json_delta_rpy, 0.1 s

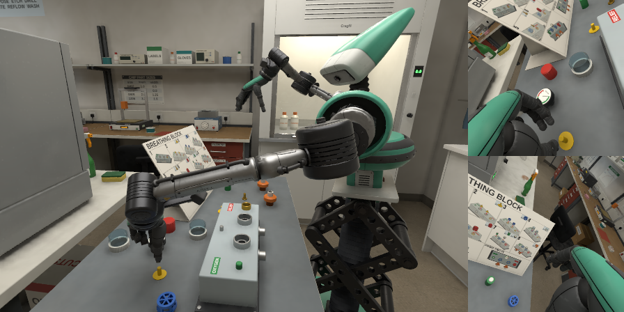R 429 40 357, 0 0 -100, 100 0 0, 96, tips 15 -12 123, 21 106 124, 4 106 125, -13 107 122, -28 104 102. L 393 621 69, 0 -1 -100, -76 65 -1, 21, tips 15 -29 124, 24 -65 125, 7 -65 125, -10 -40 66, -21 -39 60. Base. Camera 17 945 438, 46 -85 -28, -88 -48 1

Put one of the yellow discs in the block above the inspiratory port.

{"left": {"position": {"x": -0.3, "y": 0.2, "z": -9.3}, "grip": 0.22}}
